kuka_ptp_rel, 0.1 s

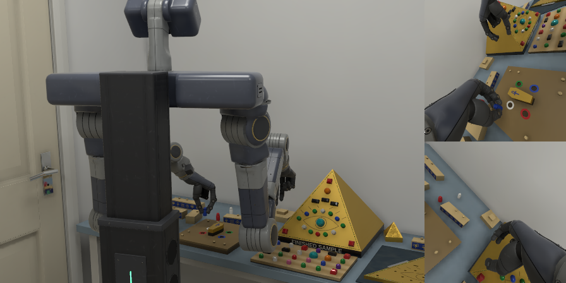R joints 30 11 -24 120 7 -93 -1, 441 -227 931, 0 0 -100, 100 0 0, 40, tips 15 19 125, 23 74 125, 7 74 125, -10 40 66, -21 39 60. L joints -3 10 -20 110 18 -84 -22, 411 18 884, 1 0 -100, -67 75 0, 5, tips 15 -37 124, 24 -56 125, 6 -58 125, -10 -43 56, -22 -42 51. Torso joints 608. Base. Camera -1164 -520 1423, 94 30 -18, 30 -95 -2

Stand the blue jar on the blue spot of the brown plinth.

R: GRIP(39.9)
L: PTP_REL {A1 -2.96, A2 -0.50, A3 -2.25, A4 0.50, A5 -3.29, A6 0.35, A7 5.26}
L: GRIP(0.0)
